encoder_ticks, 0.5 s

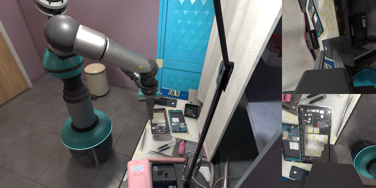R joints 9 116 -39 108 107 -54 118, 267 -476 762, 5 -3 -100, -90 43 -6, 1. L joints 59 -10 -91 79 17 -44 -38, 393 -332 735, 47 -71 -52, -29 44 -85, 20. Torso joints 75. Camera 19 -903 1246, 35 72 -60, 90 -44 -1
2149,3366,1606,3280,3265,1438,3393,1,2721,1930,1018,2948,2241,1548,1618,20,75

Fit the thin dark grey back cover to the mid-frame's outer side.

2275,3383,1504,3323,3243,1647,3340,0,2537,2008,1023,3105,1855,1469,1776,20,75
